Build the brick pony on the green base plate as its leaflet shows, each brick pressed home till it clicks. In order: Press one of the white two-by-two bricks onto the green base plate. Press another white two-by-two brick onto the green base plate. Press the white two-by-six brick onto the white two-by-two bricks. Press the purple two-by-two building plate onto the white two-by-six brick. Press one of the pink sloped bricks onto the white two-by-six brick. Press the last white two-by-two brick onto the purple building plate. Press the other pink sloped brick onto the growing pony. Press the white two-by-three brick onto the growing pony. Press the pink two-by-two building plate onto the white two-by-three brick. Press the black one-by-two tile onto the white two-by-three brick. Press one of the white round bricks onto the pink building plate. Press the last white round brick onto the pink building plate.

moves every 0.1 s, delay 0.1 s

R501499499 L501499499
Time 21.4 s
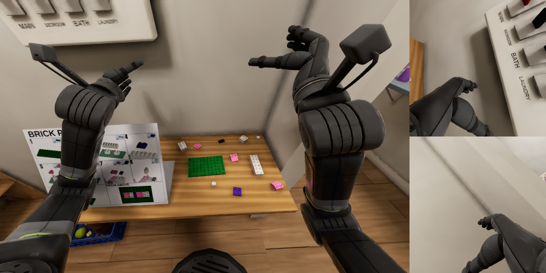C545 R539519339447497584580465549096t515488623i521606624m504606625r487607622l472604602e575601273 L442534362544487589580460455096t515512623i521394624m504394625r487393622l472396602e401595291 E514536

R501498498
R501496498e508493499
R500493498e515487498
R501490497e517483496 L501499498e498498491
R501489497e515482495 Le498497489
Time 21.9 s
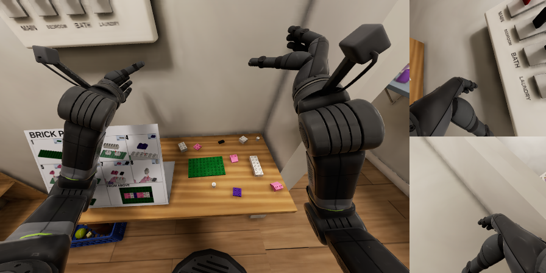C544 R539519340447497585580465549096t515488623i521606624m504606625r487607622l472604602e579600273 L442536363544487589580460455096t515512623i521394624m504394625r487393622l472396602e401596291 E514536

R500487498e514480494 Le498496487
R501485499501500500500e510480494 Le498494485
R501483499e504481493 L501500499e498493484
R501482499e501480493 Le498492482
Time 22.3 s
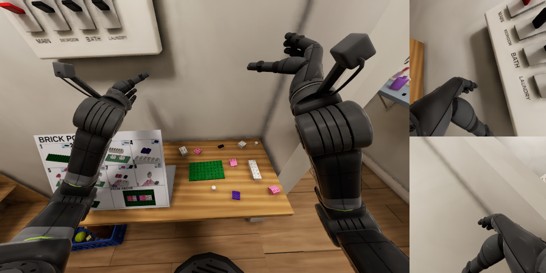C543 R540519342447496584580465549096t515488623i521606624m504606625r487607622l472604602e585597274 L443542366544486589580460455096t515512623i521394624m504394625r487393622l472396602e401600289 E514536

R501480498e500479493 Le498491481
R501479498e500478493 Le498490480
R501478499e499477493 Le498489480
R501477499e499476494 Le499488481
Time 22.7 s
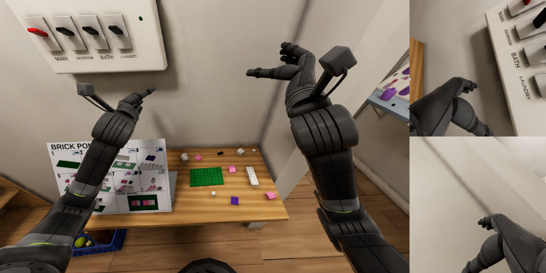C541 R541521347447496585580465549096t515488623i521606624m504606625r487607622l472604602e586598276 L445551371544486589580460455096t515512623i521394624m504394625r487393622l472396602e402605286 E514536

R501477499e500476495 Le499488481
R502477499e500476495 Le499488482
R501477499e499477495 Le500487483
R501478499e499477496 Le500487483
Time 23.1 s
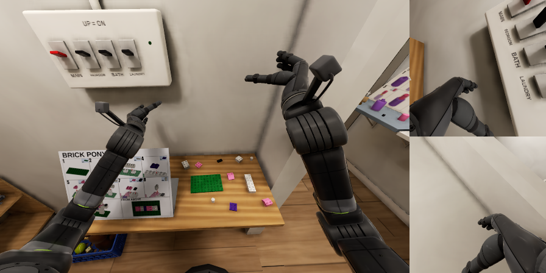C539 R542521351447496585580465549096t515488623i521606624m504606625r487607622l472604602e587597278 L446561375544487589580460455096t515512623i521394624m504394625r487393622l472396602e402609283 E514536

R501478499e500477496 Le500487484
R502479499e500478496 Le501487485
R502480499e500479496 L501499499e501487485
R501481499e500479496 L501498499e501486486
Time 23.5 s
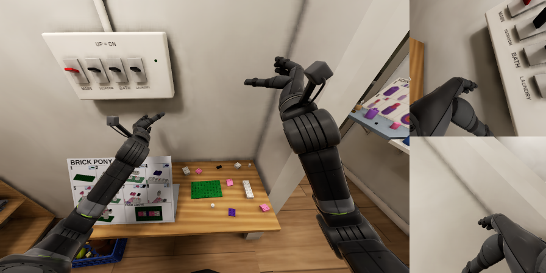C537 R543522355447496585580465549096t515488623i521606624m504606625r487607622l472604602e588598280 L446571378544486589580460455096t515512623i521394624m504394625r487393622l472396602e403614280 E514536

R501482499e500480495 Le501485486
R501485499499500500500e500483496 Le501487488
R501486499e500486498 Le501490491
R501488499e500489499 Le501492493
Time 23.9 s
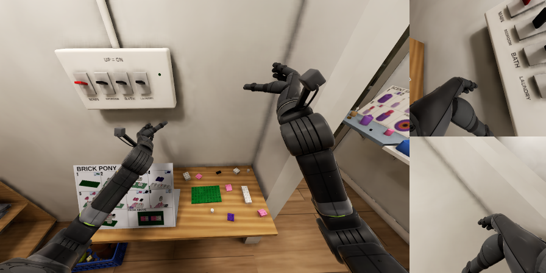C536 R543524357447497585580465549096t515488623i521606624m504606625r487607622l472604602e588599280 L447580380544487589580460455096t515512623i521394624m504394625r487393622l472396602e404618276 E514536

R501490499e500491499 L501498499
R501493499e500494499
R502495499e500496500
Re500498500
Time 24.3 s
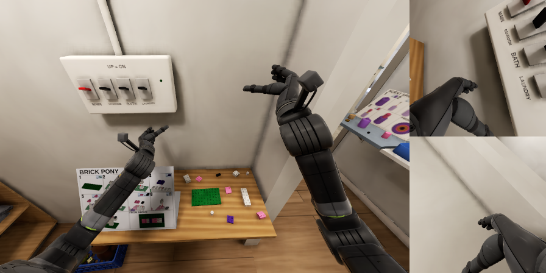C536 R544525358447497585580465549096t515488623i521606624m504606625r487607622l472604602e588599280 L447585381544487589580460455096t515512623i521394624m504394625r487393622l472396602e405619274 E514536

hold
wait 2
Rm500499500
Ri498500500m500485500r500492501l500499501
Ri496500500m500453485r500462496l502480507
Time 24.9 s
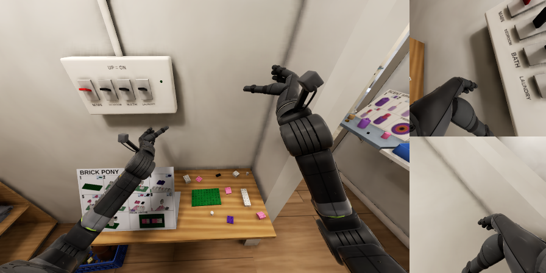C536 R544525358447497585580465549096t515488623i521606624m504606625r487607622l472604602e588599280 L447585381544487589580460455096t515512623i521394624m504394625r487393622l472396602e405619274 E514536

Ri495500500m501445465r502437471l505448498
Rm502457453r502446450l507437471
Ri498500500m502481463r502472451l505457452
Rr501495472l502486460
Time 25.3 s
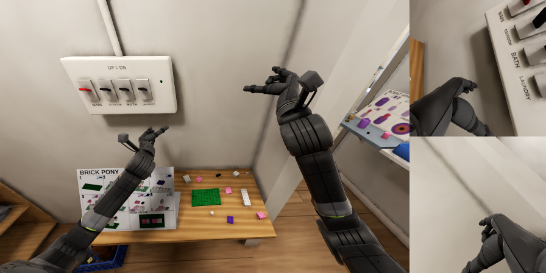C536 R544525358447497585580465549074t515488623i516605624m505549593r489545595l477553601e588599280 L447585381544487589580460455096t515512623i521394624m504394625r487393622l472396602e405619274 E514536

Rl500500482
Rr500501497
R503497494499499499500t500505501i499495501r500500498l501500498
R506492486497496498500t500511501i499489501
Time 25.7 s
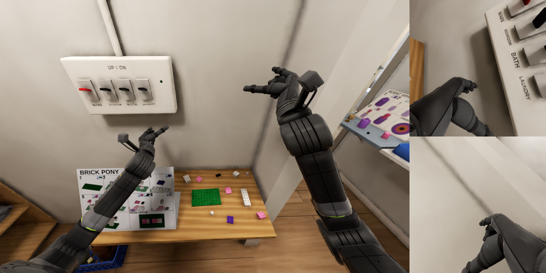C536 R544525358447497585580465549072t515488623i516605624m506543574r490540567l478539561e588599280 L447585381544487589580460455096t515512623i521394624m504394625r487393622l472396602e405619274 E514536

R512492474494492496500t500512501i500488501
R516498462490488493500t500513500i500487500e544482483 L501498498
R519508455488485491500t500512500i500487500
R519517455487483490500t500513500i500487500
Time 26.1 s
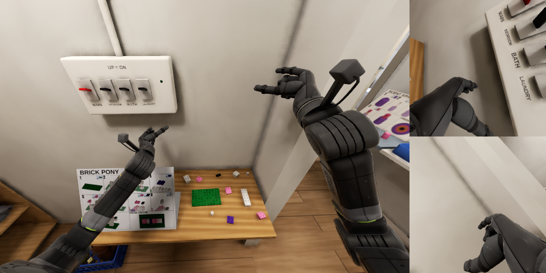C536 R548524348438508578572466560052t515501624i515592625m506543574r490540566l479539560e600594276 L447585381544487589580460455096t515512623i521394624m504394625r487393622l472396602e405619274 E514536

R519524458488483489500t500503500i500498500
R521528460490484489500t500510500i501491500m500500499r500500499l500500499
R523529462491485489500t500501500i500498500m500501500r501500500l500501500
R526529464493485490500t500504500i500495500r500500501
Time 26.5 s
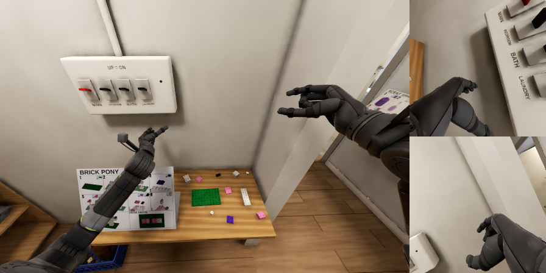C536 R555534330425530560551468580037t515511624i515582625m506543574r490540566l479539559e619591257 L447585381544487589580460455096t515512623i521394624m504394625r487393622l472396602e404619274 E514536

R527529465494485490500t500499500r500500501
R527529465495486491500t500511499i501488499m500500498r500500499l500500499e515501435
R525528465496487491500t500501500i500499500m500499500r500500499l500499500e504508445
R524528465497488491500t500505500i500497500e495516456
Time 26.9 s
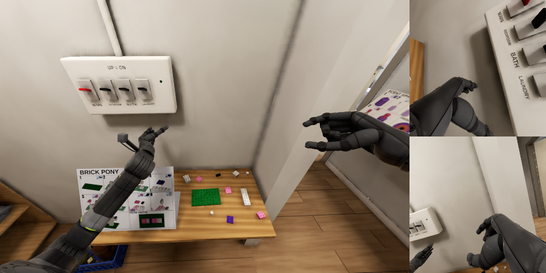C536 R565547314421545540529470591029t515515624i515575625m506544574r490540566l479540559e629591230 L447585381544487589580460454096t515512623i521394624m504394625r487393622l472396602e404619275 E514536

R522529463498488491500t500497500i499506500m500500501r500500501e487524464
R519530462498489492500t500499500e482529471
R517531460498490492500
R514531460498492492500
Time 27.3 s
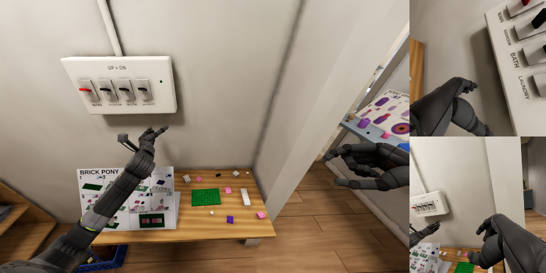C536 R574559298421556526510470595027t515517624i515576625m506543574r490540566l478539560e624600214 L447585381544487589580460454096t515512623i521394624m504394625r487393622l472396602e404619275 E514536

R513532460499492491500
R511533461499492491500
R510534462499492492500
R510536465499493492500
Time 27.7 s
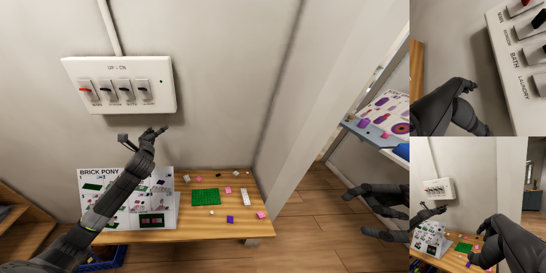C536 R579571283426565518497471596028t515517624i515577625m506544574r490540566l478539560e614611203 L447585381544486589580460455096t515512623i521394624m504394625r487393622l472396602e404619275 E514536

R510534471499494493500
R508528479498495495500
R505519488498496497500
hold
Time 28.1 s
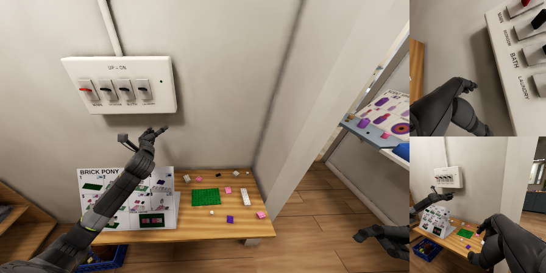C536 R583587268432573510484473595028t515517624i515577625m506544574r490540566l478539560e602618195 L447585381544486589580460455096t515512623i521394624m504394625r487393622l472396602e405619275 E514536

hold
hold
hold
hold
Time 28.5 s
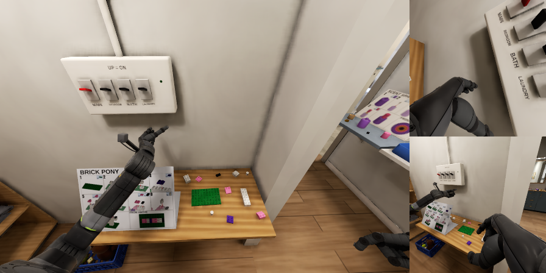C536 R584589266433573508482474595028t515517624i515577625m506544574r490540566l478539560e601618194 L447585381544486589580460455096t515512623i521394624m504394625r487393622l472396602e405619275 E514536

R500499502
hold
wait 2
R500500501 B501501503
B504506511
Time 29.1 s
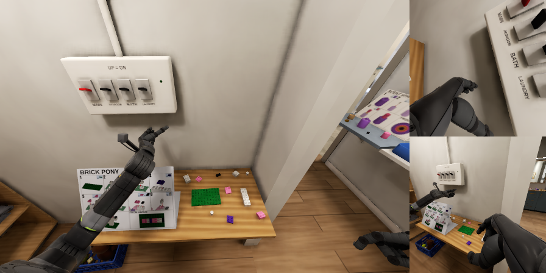C536 R584589266433573508482474595028t515517624i515577625m506544574r490540566l478539560e602618194 L447585381544486589580460455096t515512623i521394624m504394625r487393622l472396602e405619275 E514536

B508513523
B512520536
B516526547
B519532557
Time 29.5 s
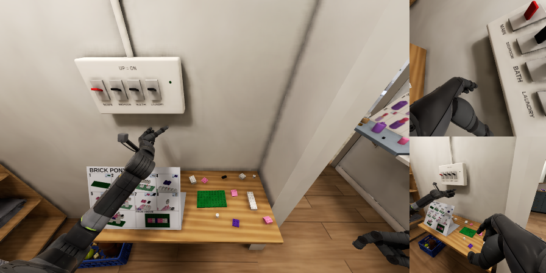C536 R584589267432573508483473595028t515517624i515577625m506544574r490540566l478539560e601618195 L447584382544486589580460455096t515512623i521394624m504394625r487393622l472396602e403619276 E514536

R499499502 B522536565
B523539571
B524542575
B524544578
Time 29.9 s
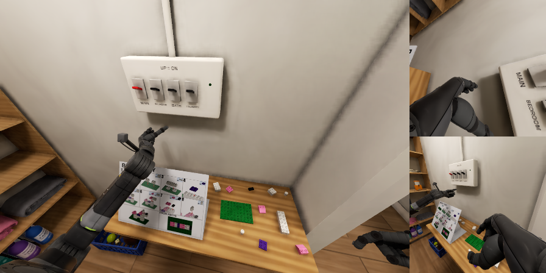C536 R584589267433573508482474595028t515517624i515577625m506544574r490540566l478539560e601618194 L447585381544487589580460455096t515512623i521394624m504394625r487393622l472396602e404619275 E514536

B525544578
B524543577
B524542575
B522538569
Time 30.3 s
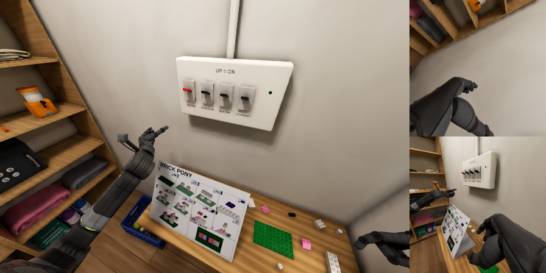C536 R584589266432573508482474595028t515517624i515577625m506544574r490540566l478539560e602618194 L447585381544487589580460455096t515512623i521394624m504394625r487393622l472396602e404619275 E514536

B520534561
B517528551
B514523542
B510516530
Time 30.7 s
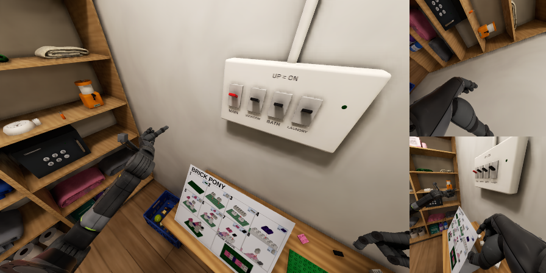C536 R584589266433574507482474595028t515517624i515577625m506544574r490540566l478539560e602618193 L447585381544487589580460455096t515512623i521394624m504394625r487393622l472396602e405619274 E514536

B506509517
hold
hold
hold
